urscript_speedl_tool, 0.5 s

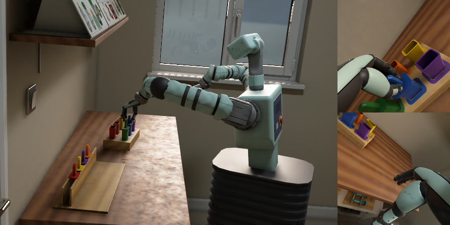R 161 526 2169, 0 100 0, -93 0 36, 81, tips 13 -10 103, 18 89 104, 3 90 105. L -139 581 1976, 1 100 0, 99 -1 -16, 5, tips 12 -31 104, 19 -48 105, 5 -49 104. Base. Camera 691, 2 26 97, 100 -8 0

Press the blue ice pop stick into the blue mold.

speedl(in_tool([0.000, 0.002, 0.001, 0.00, 0.00, 0.00]), a=5) # right
rq_move(0) # right
set_thumb([0.000, 0.000, 0.000]) # right
set_index([0.000, 0.000, 0.000]) # right
set_middle([0.000, 0.000, 0.000]) # right
speedl(in_tool([0.000, 0.000, -0.035, 0.00, 0.00, 0.00]), a=5) # left
rq_move(223) # left
set_thumb([-0.003, 0.030, 0.009]) # left
set_index([0.002, -0.018, 0.004]) # left
set_middle([0.000, -0.016, 0.004]) # left
set_base([0.000, 0.000, 0.000])
